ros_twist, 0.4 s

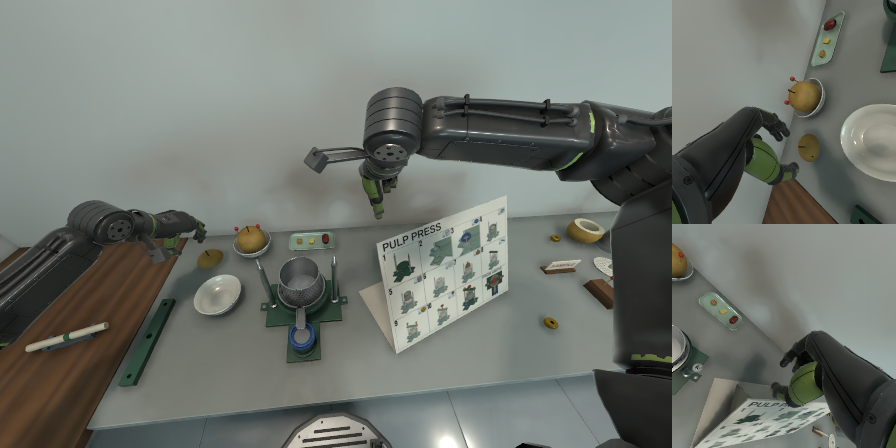R 470 -121 329, -4 -21 -98, 100 1 -5, 16, tips 15 24 124, 16 66 125, 6 44 73, -10 41 65, -22 39 59. L 545 360 168, 19 27 -94, -82 57 0, 43, tips 15 -18 125, 24 -76 125, 6 -76 125, -10 -40 67, -21 -39 60. Base. Camera 106 -6 624, 73 -6 -68, -8 -100 0

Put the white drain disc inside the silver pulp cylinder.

right_twist: {linear: {x: 0.001, y: -0.006, z: 0.002}, angular: {x: 0.01, y: 0.01, z: -0.03}}
right_gripper: {position: 0.018}
right_thumb: {thumb_x: -0.002, thumb_y: -0.004, thumb_z: 0.003}
right_index: {index_x: -0.001, index_y: 0.011, index_z: 0.003}
right_middle: {middle_x: -0.001, middle_y: 0.000, middle_z: 0.003}
right_ring: {ring_x: 0.000, ring_y: 0.000, ring_z: 0.003}
right_little: {little_x: -0.001, little_y: 0.001, little_z: 0.002}
left_twist: {linear: {x: 0.070, y: -0.028, z: 0.002}, angular: {x: -0.02, y: 0.00, z: 0.73}}
left_gripper: {position: 0.044}
left_thumb: {thumb_x: 0.000, thumb_y: 0.000, thumb_z: 0.000}
left_index: {index_x: 0.000, index_y: 0.000, index_z: 0.000}
left_middle: {middle_x: 0.000, middle_y: 0.000, middle_z: 0.000}
left_ring: {ring_x: 0.000, ring_y: 0.000, ring_z: -0.003}
left_little: {little_x: 0.000, little_y: 0.000, little_z: 0.000}
cmd_vel: {linear: {x: 0.000, y: 0.000}, angular: {z: 0.000}}
